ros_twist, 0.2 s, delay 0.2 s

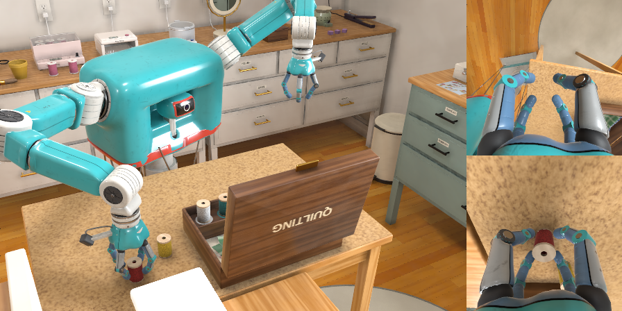R 478 -439 39, 1 0 -100, -42 91 -1, 44, tips 0 -28 123, 28 0 123, 0 28 123, -28 0 123. L 364 300 194, 0 0 -100, 82 58 0, 42, tips 0 27 123, 28 0 124, 0 -28 123, -28 0 124. Base. Camera 1206 -867 794, -60 62 -50, 72 70 0

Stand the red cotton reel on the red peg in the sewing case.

right_twist: {linear: {x: 0.000, y: 0.000, z: 0.000}, angular: {x: 0.00, y: 0.00, z: 0.00}}
right_gripper: {position: 0.028}
right_thumb: {thumb_x: 0.000, thumb_y: 0.016, thumb_z: 0.000}
right_index: {index_x: -0.014, index_y: 0.000, index_z: 0.000}
right_middle: {middle_x: 0.000, middle_y: -0.019, middle_z: 0.000}
right_ring: {ring_x: 0.014, ring_y: 0.000, ring_z: 0.000}
left_twist: {linear: {x: 0.000, y: 0.000, z: 0.000}, angular: {x: 0.00, y: 0.00, z: 0.00}}
left_gripper: {position: 0.042}
left_thumb: {thumb_x: 0.000, thumb_y: 0.000, thumb_z: 0.000}
left_index: {index_x: 0.000, index_y: 0.000, index_z: 0.000}
left_middle: {middle_x: 0.000, middle_y: 0.000, middle_z: 0.000}
left_ring: {ring_x: 0.000, ring_y: 0.000, ring_z: 0.000}
cmd_vel: {linear: {x: 0.000, y: 0.000}, angular: {z: 0.00}}
